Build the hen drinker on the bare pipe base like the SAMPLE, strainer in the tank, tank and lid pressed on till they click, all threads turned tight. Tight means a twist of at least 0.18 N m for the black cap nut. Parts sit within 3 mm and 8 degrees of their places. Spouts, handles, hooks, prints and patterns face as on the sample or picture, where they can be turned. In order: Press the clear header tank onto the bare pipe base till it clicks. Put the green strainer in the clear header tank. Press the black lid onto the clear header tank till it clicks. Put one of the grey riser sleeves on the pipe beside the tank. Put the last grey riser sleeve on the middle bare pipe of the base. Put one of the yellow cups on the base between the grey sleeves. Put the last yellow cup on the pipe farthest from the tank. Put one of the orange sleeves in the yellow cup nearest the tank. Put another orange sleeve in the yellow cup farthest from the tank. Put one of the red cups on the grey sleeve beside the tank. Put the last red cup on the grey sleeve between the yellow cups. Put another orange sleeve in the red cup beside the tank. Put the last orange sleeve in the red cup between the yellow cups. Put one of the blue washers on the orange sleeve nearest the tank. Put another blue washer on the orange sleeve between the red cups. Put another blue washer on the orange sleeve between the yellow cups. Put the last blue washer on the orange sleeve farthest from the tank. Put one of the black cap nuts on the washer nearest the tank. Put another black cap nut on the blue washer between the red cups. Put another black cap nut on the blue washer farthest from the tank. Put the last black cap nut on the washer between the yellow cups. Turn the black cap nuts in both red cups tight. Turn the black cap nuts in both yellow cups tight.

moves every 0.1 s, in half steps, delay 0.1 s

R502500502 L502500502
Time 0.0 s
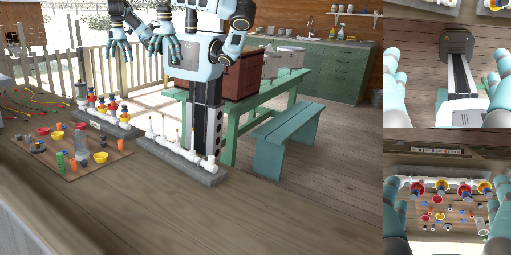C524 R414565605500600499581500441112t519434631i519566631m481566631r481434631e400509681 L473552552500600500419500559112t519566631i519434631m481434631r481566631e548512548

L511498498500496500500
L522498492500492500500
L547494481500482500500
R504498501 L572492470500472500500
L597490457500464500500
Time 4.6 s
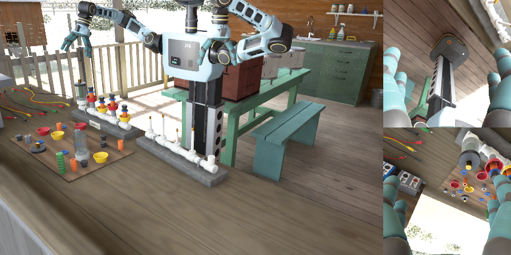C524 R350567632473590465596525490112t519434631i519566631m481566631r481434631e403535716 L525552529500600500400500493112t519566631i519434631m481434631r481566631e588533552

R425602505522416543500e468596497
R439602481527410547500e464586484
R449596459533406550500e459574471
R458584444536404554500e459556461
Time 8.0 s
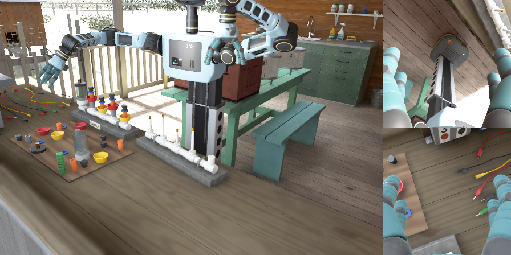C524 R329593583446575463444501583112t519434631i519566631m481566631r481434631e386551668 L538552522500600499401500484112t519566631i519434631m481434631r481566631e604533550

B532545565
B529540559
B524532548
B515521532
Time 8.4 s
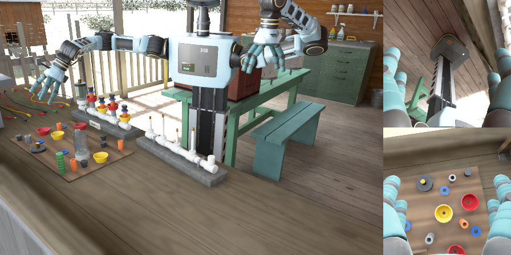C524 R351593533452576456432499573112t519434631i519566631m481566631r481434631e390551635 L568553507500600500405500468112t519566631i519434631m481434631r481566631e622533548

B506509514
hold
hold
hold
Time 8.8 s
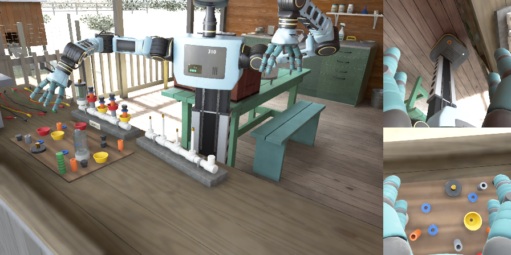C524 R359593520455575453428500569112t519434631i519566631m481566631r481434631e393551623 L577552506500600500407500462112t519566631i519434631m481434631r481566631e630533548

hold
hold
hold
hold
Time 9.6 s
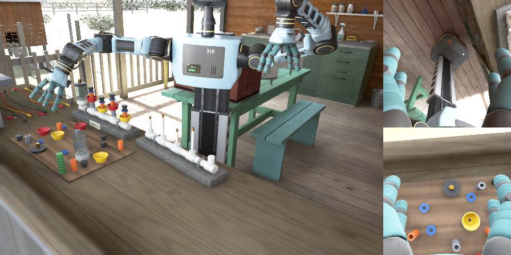C524 R359593520455575453428500569112t519434631i519566631m481566631r481434631e393551622 L577552506500600500407500463112t519566631i519434631m481434631r481566631e630533548

hold
hold
R513500495500498500500t500512500i500488500m500488500r500512500
R528502485500494500500
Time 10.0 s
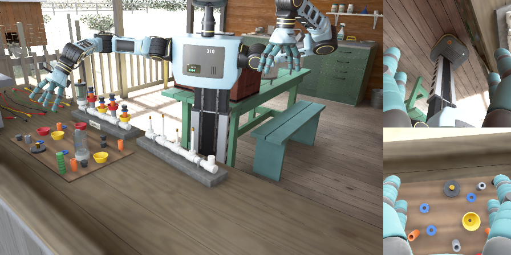C524 R359593519455576453428500569112t519434631i519566631m481566631r481434631e393551622 L577552506500600500407500462112t519566631i519434631m481434631r481566631e630533548

R551506472500488500500t500511500i500489500m500489500r500511500
R574510458500482500500t500509499i500490499m500490499r500510499
R597514449500478500500t500504501i500494501m500494501r500506501
R612516444500474500500t500517500i500475500m500475500r500525500
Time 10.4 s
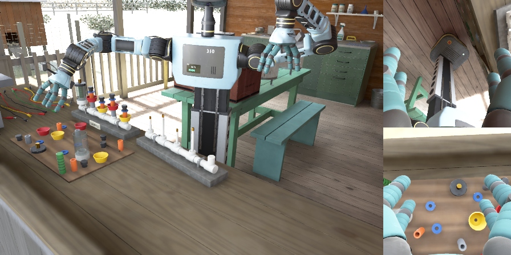C524 R365594516457576451424500565088t519448631i519553631m481553631r481447631e393550620 L577552506500600500407500463112t519566631i519434631m481434631r481566631e630533548

R622520446498472500500t500504500i500494500m500494500r500506500
R625524448498470500500t500517498i500475497m500475497r500525497e504482454
R615530459498472500500t500494499i500509499m500509499r500491499
R594532469500478498500
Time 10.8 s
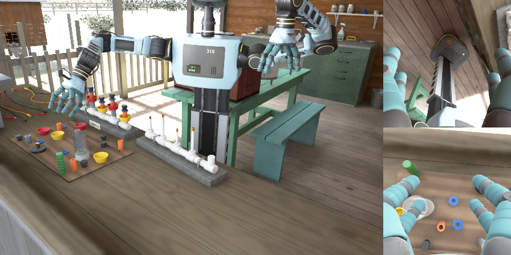C524 R384597507464575445416499554062t519459631i519537632m481537632r481463632e393548613 L577552506500600500407500463112t519566631i519434631m481434631r481566631e630533548

R567534481500484498500
R541528490
R521520498
hold
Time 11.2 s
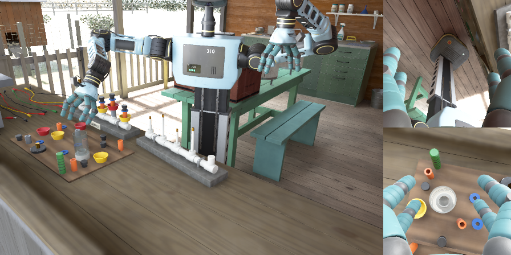C524 R396602502470575442411500545077t519453631i519546631m481546631r481454631e394547608 L577552506500600500407500463112t519566631i519434631m481434631r481566631e630533548

hold
hold
hold
R500516500
R500534500
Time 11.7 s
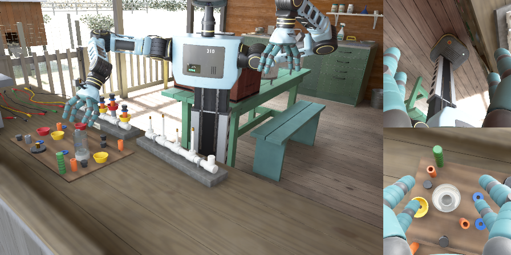C524 R397604502471575441410500544078t519453631i519547631m481547631r481453631e394547607 L577552506500600500407500462112t519566631i519434631m481434631r481566631e630533548

R502560500
R502576502
R502580502
R502572502
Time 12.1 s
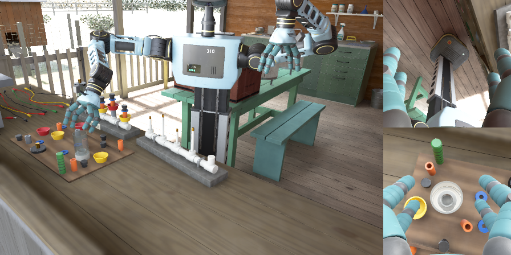C524 R398611502471576441410500544078t519453631i519547631m481547631r481453631e394549606 L577552506500600500407500462112t519566631i519434631m481434631r481566631e630533548

R502556502
R502540502
R502522502
hold
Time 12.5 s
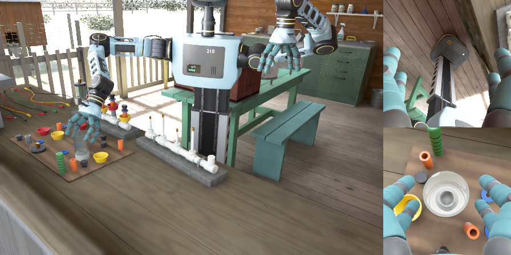C524 R398622502471576441410500544078t519453631i519547631m481547631r481453631e394552603 L577552506500600500407500463112t519566631i519434631m481434631r481566631e630533548

hold
hold
hold
Rt500513501i500489500m500489500r500511500
hold
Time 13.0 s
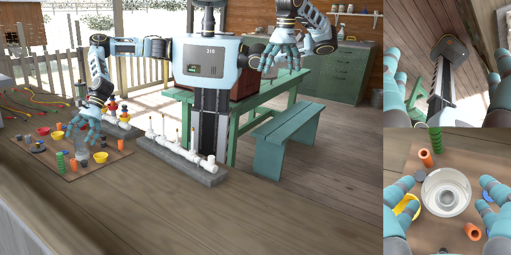C524 R398623502471576441410500544074t519455631i519546631m481546631r481454631e394552603 L577552506500600500407500462112t519566631i519434631m481434631r481566631e630533548

Rt500512500i500489500m500489500r500511500
Rt500511500i500489500m500489500r500511500
Rt500507500i500488500m500488500r500512500
Rt500505500i500490500m500490500r500510500
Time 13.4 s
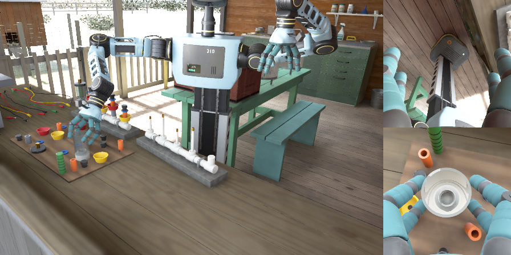C524 R398623502471576441410500544048t519469632i519534632m481534632r481466632e394552603 L577552506500600500407500462112t519566631i519434631m481434631r481566631e630533548

Ri500494500m500494500r500506500
Rt500508498i500491498m500490498r500510498
Rt500522493i500471489m500470489r500530489
Rt500533486i500455476m500454476r500546476
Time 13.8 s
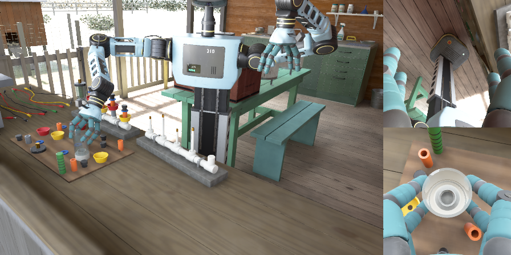C524 R398623502471576441410500544040t519472631i519528632m481529632r481471632e394552603 L577552506500600500407500463112t519566631i519434631m481434631r481566631e630533548

R500494502t500533485i500454474m500452473r500547473
R500488502t500530487i500456476m500454475r500544476
R500474502t499527488i500458478m500457477r500542478
R502458502t499525490i500460480m500458479r500540480
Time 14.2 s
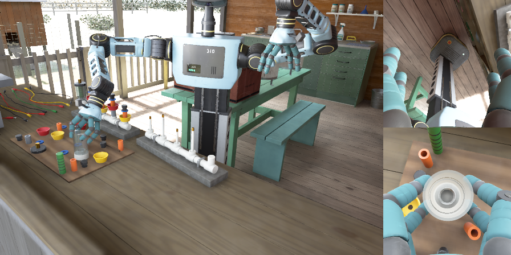C524 R398622502471576441410500544035t520475630i519527631m481528631r481473631e394552603 L577552506500600500407500463112t519566631i519434631m481434631r481566631e630533548

R502452502i500461481m500459480r500539481
R502458502t499524491
R502470502
hold
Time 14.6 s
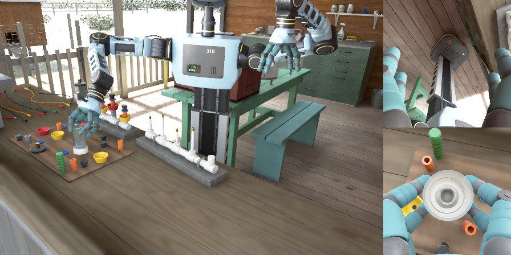C524 R398616502471576441410500544036t519475630i519527631m481528631r481473631e394551605 L577552506500600500407500463112t519566631i519434631m481434631r481566631e630533548

hold
R500496502
hold
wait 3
Re497520504
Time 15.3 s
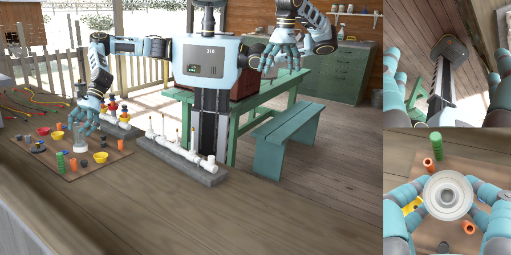C524 R398614502471576441410500544036t519475630i519527631m481528631r481473631e394550605 L577552506500600500407500463112t519566631i519434631m481434631r481566631e630533548

Re497534505
Re498544510 Le498498500
Re498546508 Le498498500
Ri501462482r501538482e500544508
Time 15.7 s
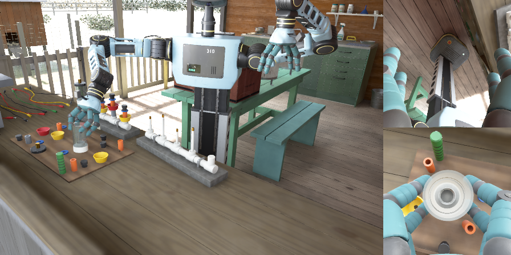C524 R398614502471576441410500544036t519475630i519527631m481528631r481473631e393554606 L577552506500600500407500462112t519566631i519434631m481434631r481566631e630533548

Re500542508
Re503546507
R500498502500498502500e503544505
Re503536505
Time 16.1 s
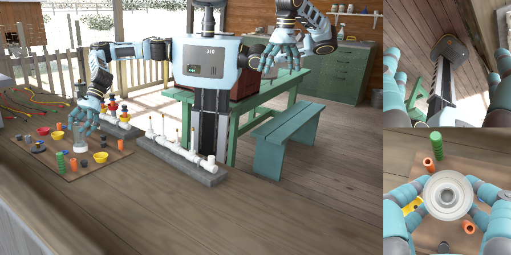C524 R398614502471576441410500544036t519475630i519527631m481528631r481473631e393561608 L577552506500600500407500462112t519566631i519434631m481434631r481566631e630533548

hold
hold
hold
hold
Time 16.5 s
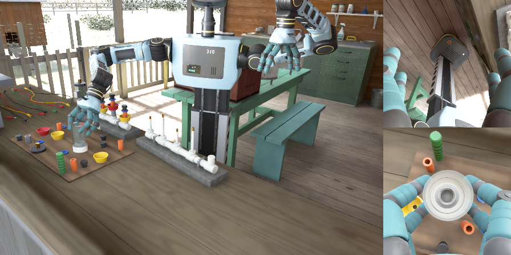C524 R398614502471576441410500543036t519475630i519527631m481528631r481473631e394566608 L577552506500600500407500463112t519566631i519434631m481434631r481566631e630533548

hold
R515494497500498500500
R530492492500496500500t499523492i501462482m501459480r501538482
R555486483500490500500
R577480475502486500500
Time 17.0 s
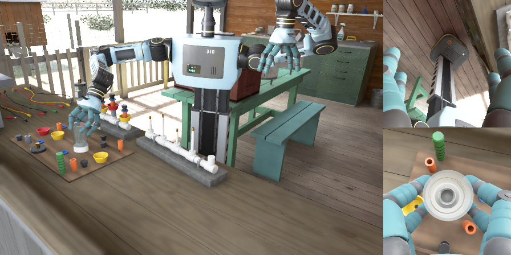C524 R399614501472576441410500543036t519475630i519527631m481528631r481473631e394566608 L577552506500600500407500463112t519566631i519434631m481434631r481566631e630533548

R601476466502482498500i501462482m501460480r501538482
R617472459502478498500
R625470457502476498500i501462482m501460480r501538482
R630470456502476500500i501462482m501460480r501538482
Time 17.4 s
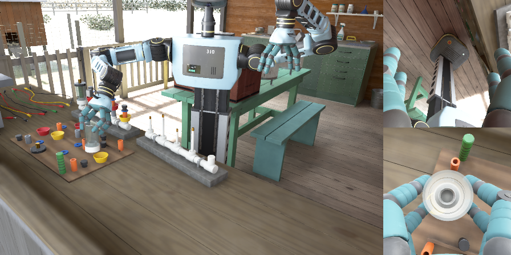C524 R413611496477576439406500535036t519475630i519527631m481528631r481473631e395567600 L577552506500600500407500463112t519566631i519434631m481434631r481566631e630533548

R632470456502476500500i501462482m501460480r501538482
R632470456502476500500i501462482m501460480r501538482
R632470456502476498500i501462482m501460480r501538482
R632468456502474498500i501462482m501460480r501538482
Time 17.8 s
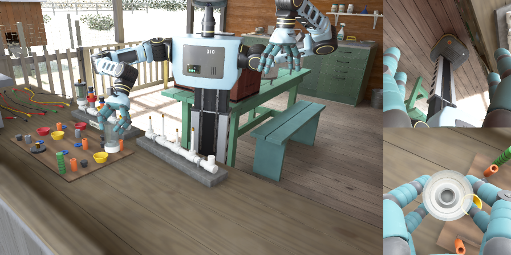C524 R437606488486577438402499521036t519475630i519527631m481528631r481473631e402569584 L577552506500600500407500463112t519566631i519434631m481434631r481566631e630533548

R630470456502476498500i501462482m501460480r501538482
R630470456502476500500i502462482m501460480r502538482
R632470456502476500500i502462482m502460480r502538482
R632470456502474500500i502462482m502460480r502538482
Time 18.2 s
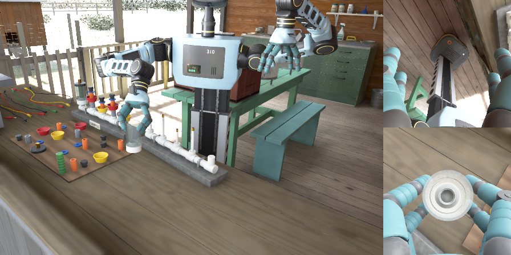C524 R458601480494578438400499508036t519475630i519527631m481528631r481473631e412568570 L577552506500600500407500463112t519566631i519434631m481434631r481566631e630533548

R632468456502474500500i502463482m502460480r502538482
R630468456500476500500i502463482m502460480r502538482
R629468458500476500500i502463482m502460480r502538482
R629468458500476500500i502462482m502460480r502538482
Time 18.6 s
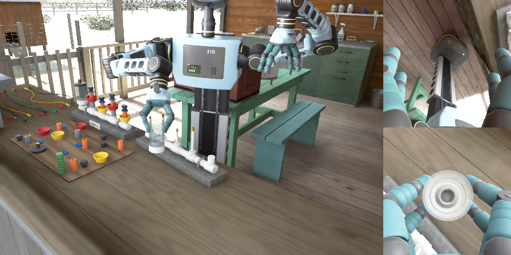C524 R476597474501579439400498496036t519475630i519527631m481528631r481473631e421566561 L577552506500600500407500463112t519566631i519434631m481434631r481566631e630533548

R632470456500476498500i502462482m502460480r502538482
R632470456502476498500i502462482m502460480r502538482
R632472456500476500500i502462482m502460480r502538482
R629476458500476500500i502462482m502460480r502538482
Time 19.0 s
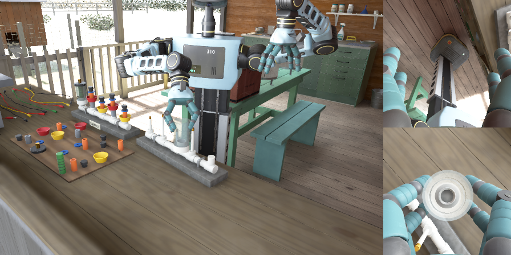C524 R500593466510581442402498481036t519475630i519527631m481528631r481473631e443561550 L577552506500600500407500463112t519566631i519434631m481434631r481566631e630533548

R616484463500478500500i502462482m502460480r502538482
R596494469500480500500i502462482m502460480r502538482
R568504479i502462482m502460480r502538482
R542512486498492500500i502462482m502460480r502538482
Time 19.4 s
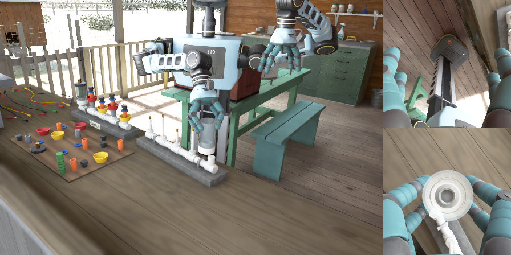C524 R517590460515581444404498471036t519475630i519527631m481528631r481473631e457558548 L577552506500600500407500463112t519566631i519434631m481434631r481566631e630532548

R520510494498496500500i502463482m502460480r502538482
Ri502463482m502460480r502538482
R500502502i502463482m502460480r502538482
Ri502462482m502460480r502538482
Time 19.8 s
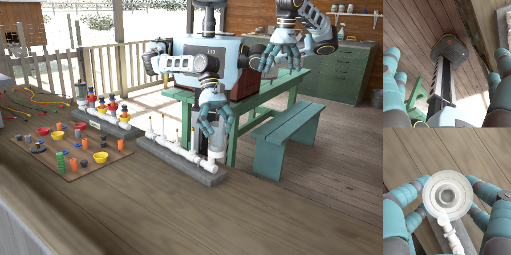C524 R523592458517581444406498467035t519475630i519527631m481528631r481473631e464558548 L577552506500600500407500463112t519566631i519434631m481434631r481566631e630532548

Ri502462482m502460480r502538482
Ri502462482m502460480r502538482
Ri502462482m502460480r502538482
Rt498522493i502462482m502460480r502538482
R497498505i502463482m502460480r502538482
R495498505i502463482m502460480r502538482
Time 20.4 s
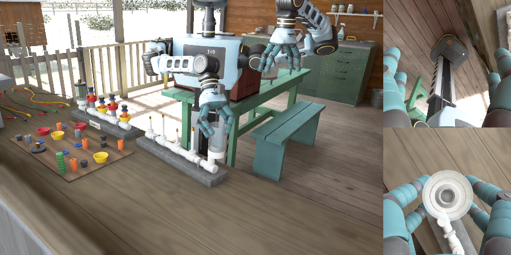C524 R523592458517581444406498467036t519474630i519527631m481528631r481473631e464558548 L577552506500600500407500462112t519566631i519434631m481434631r481566631e630532548

Ri502463483m502460480r502538482
Ri502463483m502460480r502538482
Ri502463483m502460480r502538482
Ri502464483m502460480r502538482
Ri502464483m502460480r502538482
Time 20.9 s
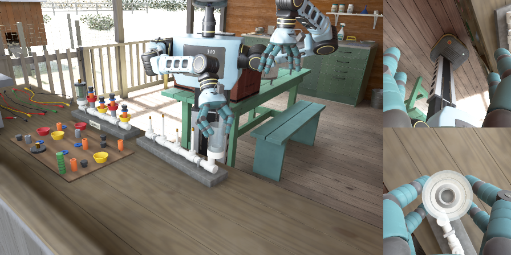C524 R522593458517581444406498467036t519474630i519526631m481528631r481473631e463558548 L577552506500600500407500463112t519566631i519434631m481434631r481566631e630532548

Ri502464483m502460480r502538482
R498498510i502464483m502460480r502538482
R496498518i502464483m502460480r502538482
R494502529i502464483m502460480r502538482
R493504543502498500500i502464483m502460480r502538482
R491510551i502464483m502460480r502538482
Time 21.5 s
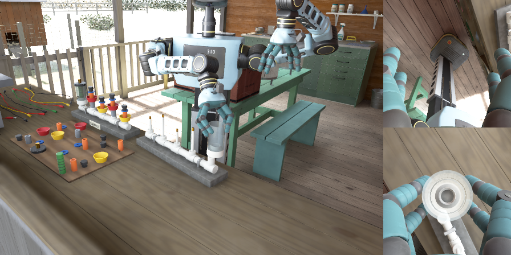C524 R522593461517581444406498467036t519474630i519526631m481528631r481473631e459559548 L577552506500600500407500462112t519566631i519434631m481434631r481566631e630532548

R492512558504498499500i502464483m502460480r502538482
R492516556i502464483m502460480r502538482
R494520550i502464483m502460480r502538482
R495526542502498498500i502464483m502460480r502538482
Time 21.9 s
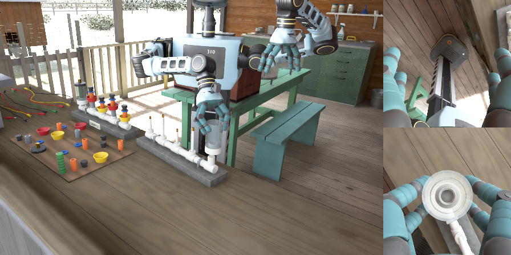C524 R521595470518582445406499466036t519474630i519526631m481528631r481473631e452562548 L577552506500600500407500463112t519566631i519434631m481434631r481566631e630533548

R495530532i502464483m502460480r502538482
R497528522i502464483m502460480r502538482
R497526514i502464483m502460480r502538482
R498524508i502464483m502460480r502538482
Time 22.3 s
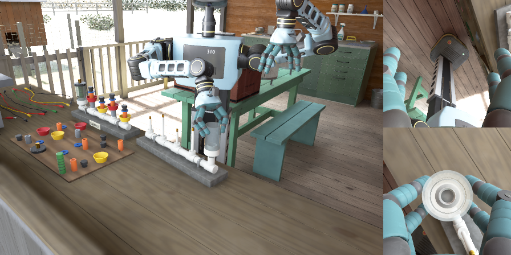C524 R520600473519582446406499466036t519474630i519526631m481528631r481473631e449564549 L577552506500600500407500462112t519566631i519434631m481434631r481566631e630533548

R497522504i502464483m502460480r502538482
R497520504i502464483m502460480r502538482
R497518504i502464483m502460480r502538482
R499518504i502464483m502460480r502538482
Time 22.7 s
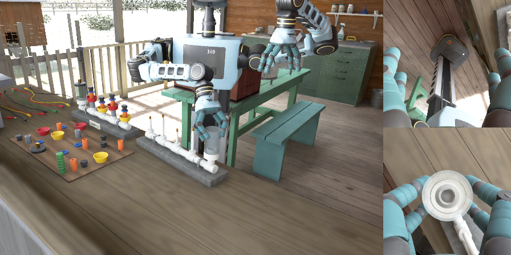C524 R520604473519582446406499466036t519474630i519526631m481528631r481473631e448566549 L577552506500600500407500462112t519566631i519434631m481434631r481566631e630533548

R499516504i502464483m502460480r502538482
R500514502i502464483m502460479r502538482
R500514502i502464483m502460479r502538482
R500514500i502464483m502460480r502538482
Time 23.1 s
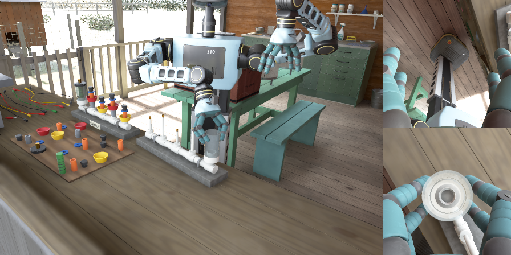C524 R520606473519582446406499466036t519474630i519526631m481528631r481473631e448567550 L577552506500600500407500463112t519566631i519434631m481434631r481566631e630533548

R500514500i502464483m502460480r502538482
R498516500t499523492i502463483m502460479r502539481
R498518498i502463483m502460479r502539481
R499522496i502463483m502460479r502539481
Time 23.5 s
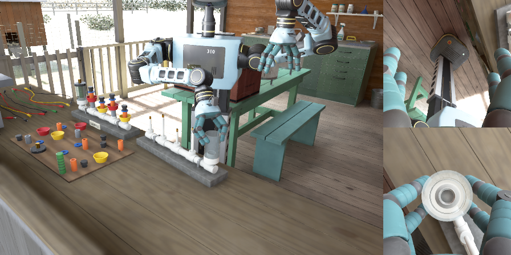C524 R520607474519582446406499466036t519474630i519526630m481528631r481472631e449568550 L577552506500600500407500463112t519566631i519434631m481434631r481566631e630532548

R501526494t499524492i502463482m502459479r502540481
R501528494t500526489i500462481m500460481
hold
Rt500526489i500461481m500459480r500541480
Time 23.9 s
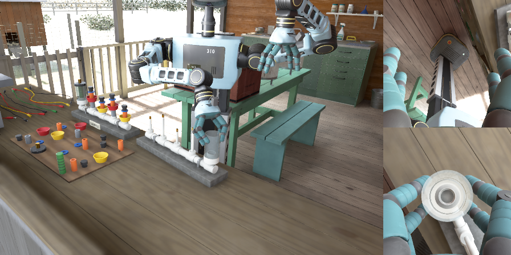C524 R521607474519581445406499465035t520475630i519526630m481528631r481473630e449568550 L577552507500600500407500463112t519566631i519434631m481434631r481566631e630532548

Rt499527489i500459479m500457479r500542479
Rt499528488i500458477m500456477r500543477
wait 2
R499518496i500458478r500543478
R498510498
R498502500
R496496501
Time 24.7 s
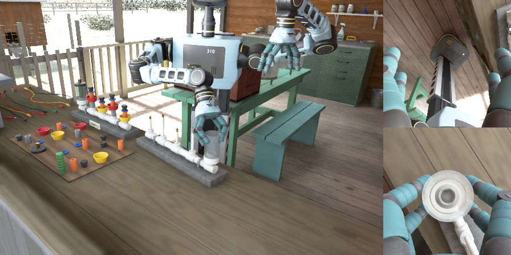C524 R521607474519582446406499465034t520476630i519526630m481528631r481473630e449568549 L577552506500600500407500462112t519566631i519434631m481434631r481566631e630533548

R498494502
R498492502
hold
R498492502
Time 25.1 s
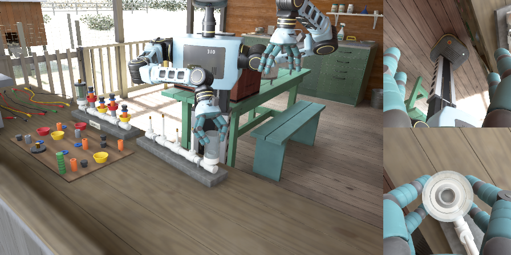C524 R521607474519582446406499466034t520476630i519526630m481528631r481473630e449567549 L577552505500600500407500462112t519566631i519434631m481434631r481566631e630532548

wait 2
Rt499514495i500477492m500476492r500523492
Rt501500500i500499500m500500499r500500499
Rt500498500i500502500m500502500r500498500
Rt500497500i500504500m500504500r500497500
Rt499490500i500510500m500510500r500491500
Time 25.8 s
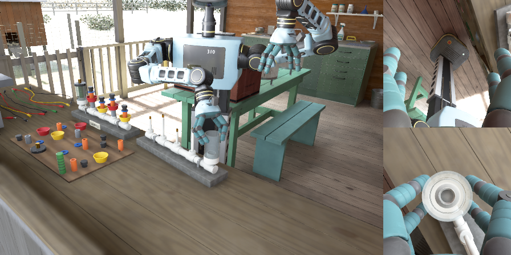C524 R520607473519582446406499466041t520472630i519529631m481531631r481469631e448567550 L577552506500600500407500462112t519566631i519434631m481434631r481566631e630532548

R497496504500500500500t499484500i500514500m500514500r500486500
Rt499487501i500511500m500510500
Rt499493501m500505500r500494500
Rm500501500
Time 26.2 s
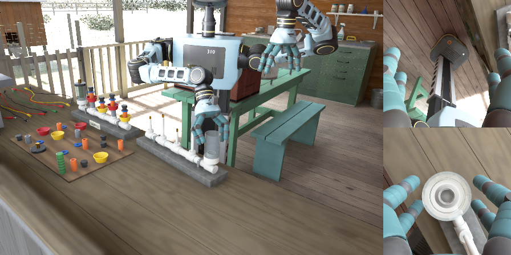C524 R520606473519582446406499466066t519458631i519540631m481542631r481458631e448567550 L577552506500600500407500463112t519566631i519434631m481434631r481566631e630532548

Rt500501500
R499492504t500501500
R499478504
R500452502
R498424502
R483402503500502500500e496460497
